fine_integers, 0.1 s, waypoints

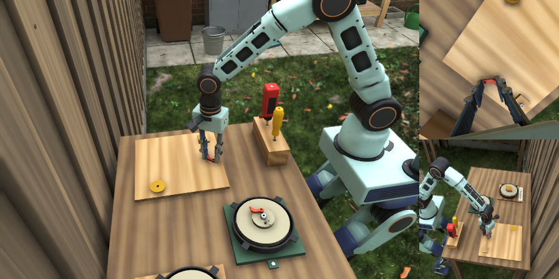R 484 -100 895, 0 1 -100, 83 -56 -1, 32. Base. Camera 609 643 1603, -12 -75 -65, -99 17 -1
48445,-9984,89484,-27701,-14624,-73,3187,0,0,0

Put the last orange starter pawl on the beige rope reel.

48445,-9985,90484,-27659,-14830,45,2008,-23,-10,-2
